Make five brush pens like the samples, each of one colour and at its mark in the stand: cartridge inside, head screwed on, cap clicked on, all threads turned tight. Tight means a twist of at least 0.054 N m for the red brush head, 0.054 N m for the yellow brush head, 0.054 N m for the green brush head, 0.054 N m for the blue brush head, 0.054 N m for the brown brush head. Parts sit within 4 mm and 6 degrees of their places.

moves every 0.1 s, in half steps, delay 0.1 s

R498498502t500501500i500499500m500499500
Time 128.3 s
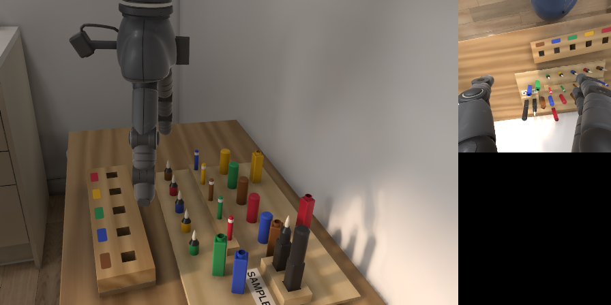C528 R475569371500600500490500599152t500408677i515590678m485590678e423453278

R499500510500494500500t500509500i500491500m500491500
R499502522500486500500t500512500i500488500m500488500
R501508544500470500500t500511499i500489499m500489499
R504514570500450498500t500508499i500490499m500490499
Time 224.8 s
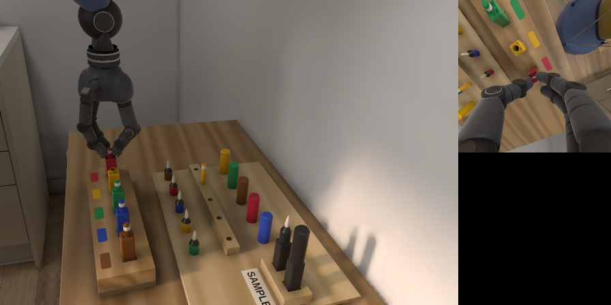C528 R440606440499600500403499523007t500487677i515511678m485523678e453472343

Rt500499499i500500499m500501500
Rt500498499i500501499m500503500
R498498502t500497500i500503500m500504500
R498482502t500496500i500505500m500505500
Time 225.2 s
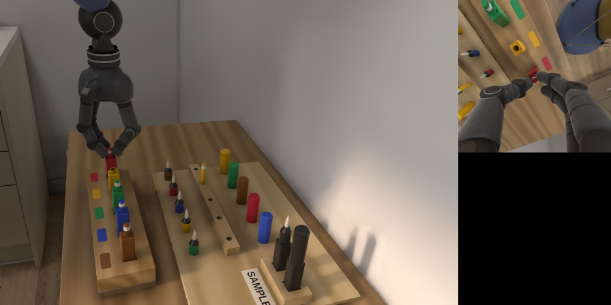C528 R440606440499600500403499523011t500485677i515512678m485525678e453472343

R500464502t500490500i500511500m500505500
R514440503t500492500i500509500m500501500
R536426504m500497500e479460481
R568444506m500494500e487474487
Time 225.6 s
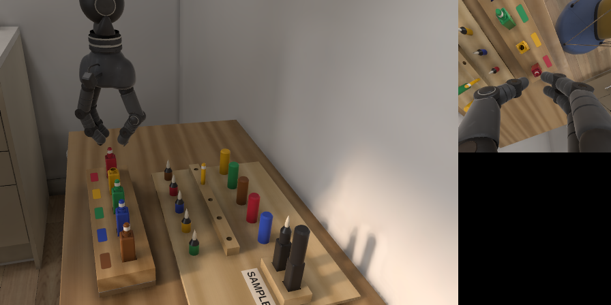C528 R443596441500600500403499522026t500477677i515522678m485528678e451468340

R596476508e498496500
R610504507e507514510
R610516507e511520517
R604524506
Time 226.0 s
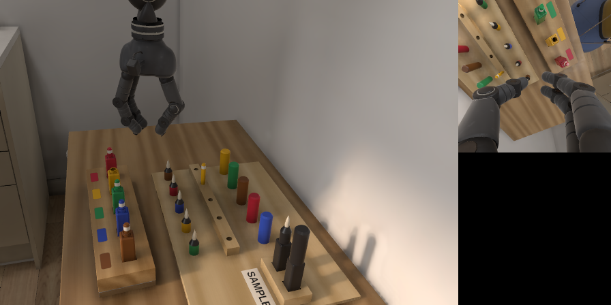C528 R467593442498600500403498523024t500476677i515523678m485523678e450466341

R598530506
R586538505
R568542504
R546538505
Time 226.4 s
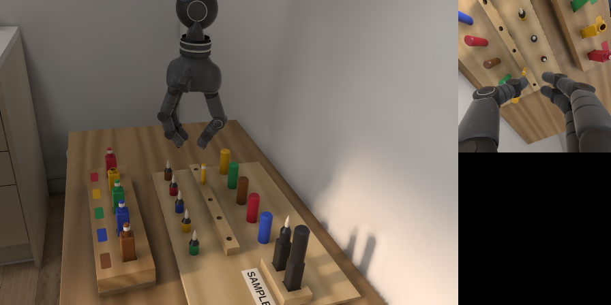C528 R486601443498600500403498522024t500476677i515523678m485523678e454474346

R526532504e509520517
R510520503500500496500e505512512
R502508502
hold
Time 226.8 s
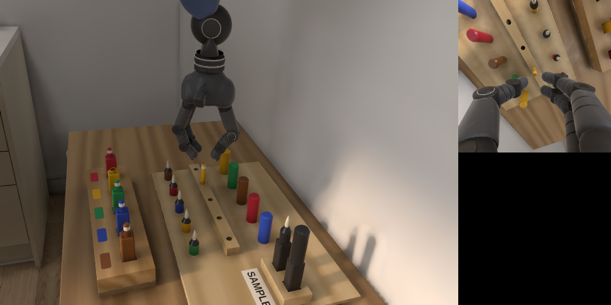C528 R490606444499600500403499522024t500476677i515523678m485523678e455476348

hold
hold
R498510502
R498520500
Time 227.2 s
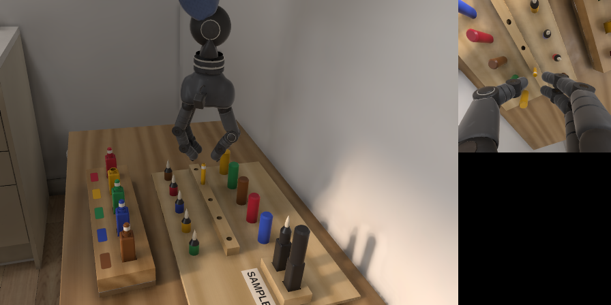C528 R490607443500600500403500522024t500476677i515523678m485523678e455477348

R498526500
R496526502
R496520502
R498510502
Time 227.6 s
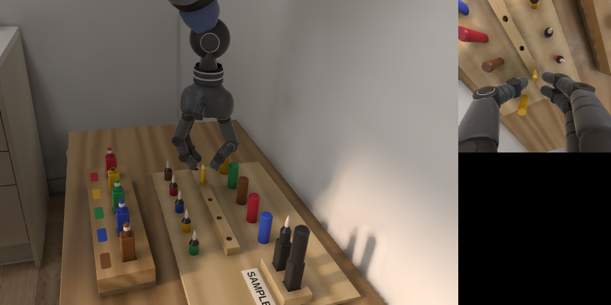C528 R490613443500600500403500523024t500476677i515523678m485523678e457480348

hold
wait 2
Rt500511500i500493501
hold
Rt500510500i500492501
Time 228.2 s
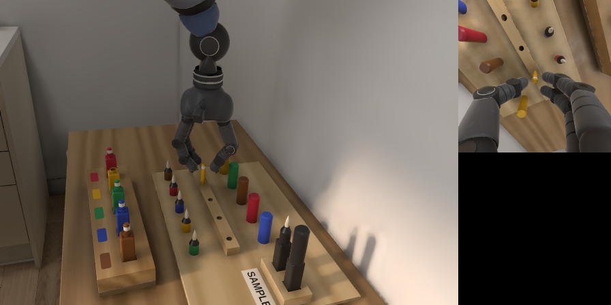C528 R490614443500600500403500522018t500481677i515520679m485523678e457481348

Ri500492499
hold
Ri500495499
Rt500502499i500494498
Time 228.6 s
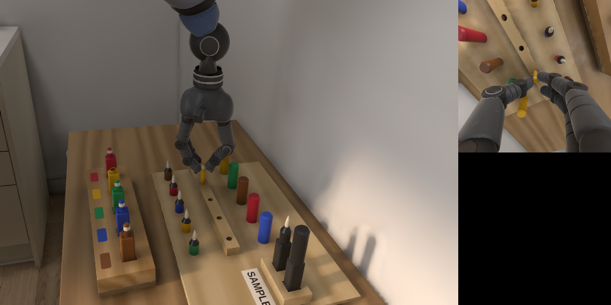C528 R490614443500600500403500522008t500487677i515513679m485523678e457481348

Rt500503499i500493498
Rt500504498i500492497
Ri500491497
Rt500505498
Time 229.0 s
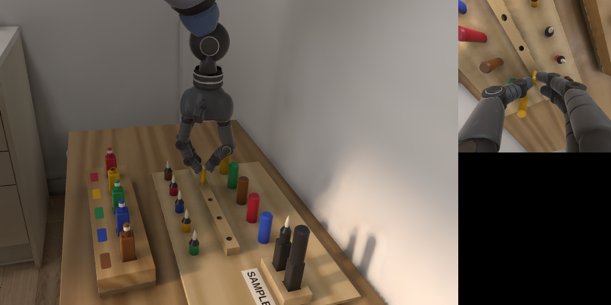C528 R490614443500600500403500522007t500487677i515511678m485523678e457481348

Rt500505498
R498496502
R498482502
R496460502
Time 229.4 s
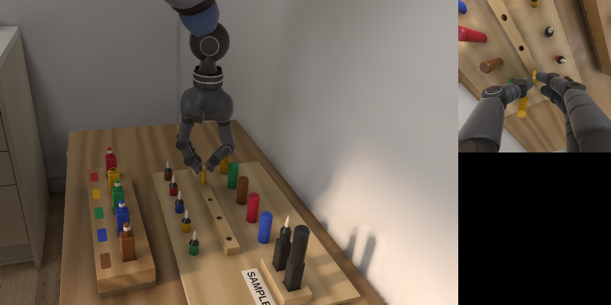C528 R490613443500600500403500522007t500487677i515511678m485523678e457481348

R488432497
R477412491e475444484
R449412481
R423424473
